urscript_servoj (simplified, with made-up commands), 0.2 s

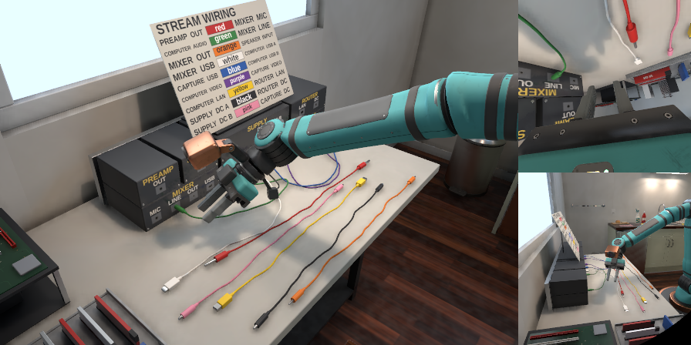R joints -5 8 111 60 49 -96, 769 206 94, 34 68 -64, -90 44 -1, 32. Camera 201 656 677, 56 -62 -56, -74 -67 0
servoj([-0.0844, 0.1395, 1.9287, 1.0518, 0.8497, -1.6795])
rq_move(182)

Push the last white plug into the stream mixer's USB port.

servoj([-0.1398, 0.1758, 1.8920, 1.0321, 0.9791, -1.7654])
